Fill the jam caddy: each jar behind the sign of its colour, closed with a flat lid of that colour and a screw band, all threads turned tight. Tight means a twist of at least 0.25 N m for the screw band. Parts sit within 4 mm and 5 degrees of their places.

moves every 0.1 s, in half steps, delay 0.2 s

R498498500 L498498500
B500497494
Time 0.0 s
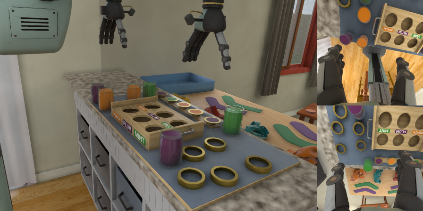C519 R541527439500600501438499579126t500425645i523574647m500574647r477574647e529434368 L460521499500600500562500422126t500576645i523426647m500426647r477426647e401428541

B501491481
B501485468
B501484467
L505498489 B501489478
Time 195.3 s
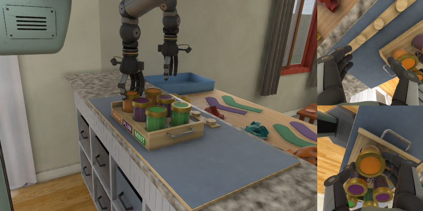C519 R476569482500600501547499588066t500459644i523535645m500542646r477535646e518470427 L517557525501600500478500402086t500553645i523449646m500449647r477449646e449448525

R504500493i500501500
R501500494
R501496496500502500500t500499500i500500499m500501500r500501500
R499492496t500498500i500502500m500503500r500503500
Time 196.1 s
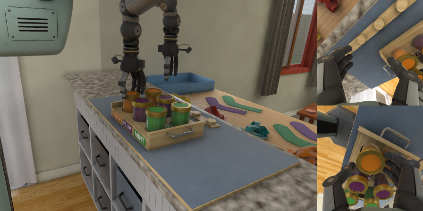C519 R477565481500600500549500587081t500452644i523545646m500550647r477545646e518465426 L517557525501600500478500402086t500553645i523449646m500449647r477449646e448448525

R525440444500498500500i500501500m500499500e526434446
R536452418e537442426
R544470403500502502500e546468412
R547484398i500499501
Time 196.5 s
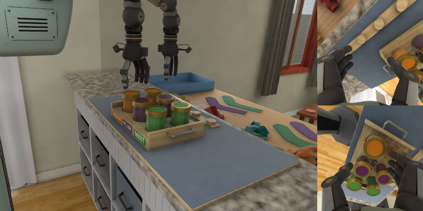C519 R483553470501600501547499588086t500448644i523552646m500552647r477551646e523452415 L517557525501600500478500402086t500553645i523449646m500449647r477449646e448448525

R547492398
R547494398498502500500
R544496401e529496396
R544498401e525498389
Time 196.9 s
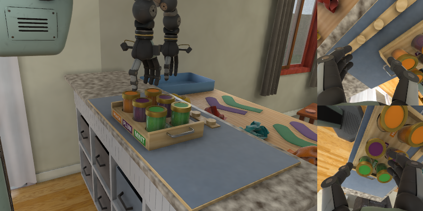C519 R493550449500600501549499587086t500448644i523551647m500551647r477551646e533450393 L517557525501600500478500402086t500553645i523449646m500449647r477449646e448448525

R544498401e518504383
R547500400e511508377
R547500400e501514375
R544500401e491514373
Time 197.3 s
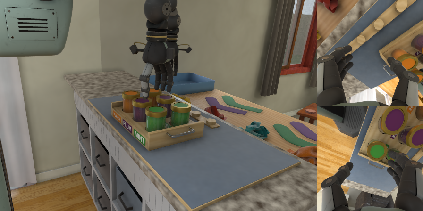C519 R502550430500600501549499587086t500448644i523551647m500551647r477551646e536450374 L517557525501600500478500402086t500553645i523449646m500449647r477449646e448448525

R540500412500500500500
R532502427
R521506449
R510508472
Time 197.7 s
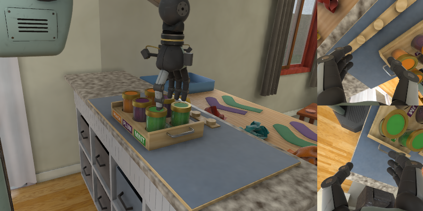C519 R513551408500600501549499587086t500448644i523551647m500551647r477551646e533455341 L517557525501600500478500402086t500553645i523449646m500449647r477449646e448448525

R505504489
hold
hold
R496498501
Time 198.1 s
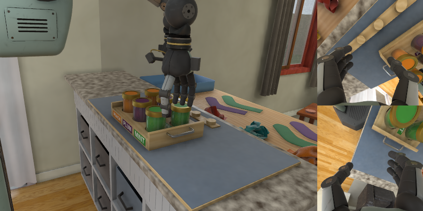C519 R515552404500600501549499587086t500448644i523551647m500551647r477551646e532457336 L517557525501600500478500402086t500553645i523449646m500449647r477449646e449448525

hold
hold
R497498503
hold
R497498503
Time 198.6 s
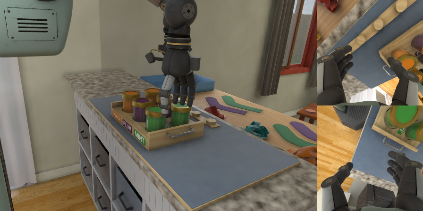C519 R515552404500600501549499587086t500448644i523551647m500551647r477551646e532457336 L517557525501600500478500402086t500553645i523449646m500449647r477449646e449448525

hold
hold
hold
hold
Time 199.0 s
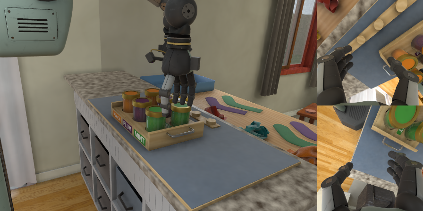C519 R515552404500600500549499587086t500448644i523551647m500551647r477551646e532457337 L517557525501600500478500402086t500553645i523449646m500449647r477449646e449448525

hold
hold
hold
hold
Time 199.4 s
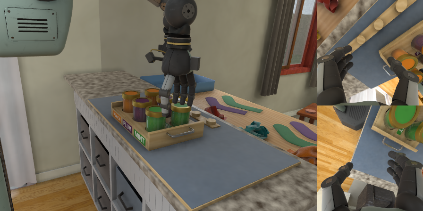C519 R515552404500600500549499587086t500448644i523551647m500551647r477551646e532457337 L517557525501600500478500402086t500553645i523449646m500449647r477449646e449448525

hold
hold
hold
hold
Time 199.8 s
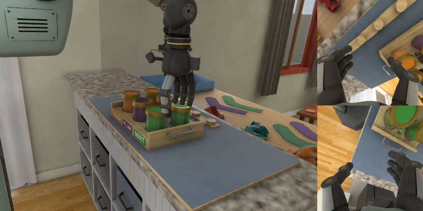C519 R515552404500600500549499587086t500448644i523551647m500551647r477551646e532457337 L517557525501600500478500402086t500553645i523449646m500449647r477449646e449448525

done
